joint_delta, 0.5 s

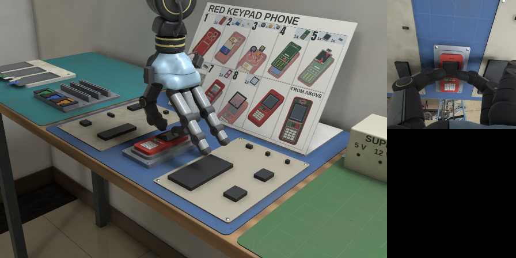R joints -3 50 -28 103 36 36 62, 688 -217 39, -1 0 -100, -31 -95 0, 19, tips 0 -24 158, 30 123 158, 0 18 160, -30 125 157. Torso joints 584. Camera -11 -569 398, 84 36 -41, 40 -92 3

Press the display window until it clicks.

R502505504500503494498483t500508500i500501499m500491500r500500500
